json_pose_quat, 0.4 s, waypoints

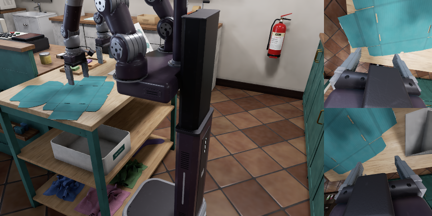R 458 -188 162, 0 -1 -100, 0 -100 1, 94. L 423 84 148, -1 0 -100, 1 -100 0, 94. Base. Camera -412 927 602, 37 -79 -49, -91 -42 0
{"right": {"position": [0.458, -0.188, 0.162], "rotation": [0.003, 1.000, -0.001, 0.000], "gripper": 0.094}, "left": {"position": [0.423, 0.084, 0.148], "rotation": [0.001, 1.000, 0.005, -0.003], "gripper": 0.094}, "base": [0.000, 0.000, 0.000]}

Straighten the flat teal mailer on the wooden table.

{"right": {"position": [0.503, -0.123, 0.157], "rotation": [-0.001, 1.000, 0.000, -0.001]}, "left": {"position": [0.424, 0.072, 0.151], "rotation": [-0.001, 1.000, 0.000, -0.001]}, "base": [0.000, 0.001, -0.001]}
